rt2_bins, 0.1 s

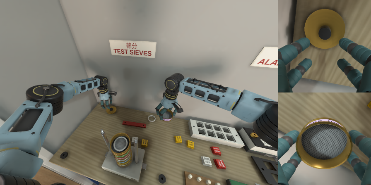R 528 -39 164, 1 0 -100, -59 81 -1, 68, tips 19 -43 131, 19 42 131, -19 41 131, -19 -43 131. L 584 401 70, 0 0 -100, -97 -26 0, 41, tips 18 28 131, 19 -29 131, -19 -28 131, -19 29 131. Base. Camera 139 23 601, 77 20 -61, 25 -97 0

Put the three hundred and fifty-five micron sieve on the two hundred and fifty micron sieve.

0 117 136 141 128 128 133 133 128 128 128 128 128 128 128 128 128 128 128 128 128 128 128 128 128 128 162 128 128 128 128 128 128 128 128 128 128 128 128 128 128 128
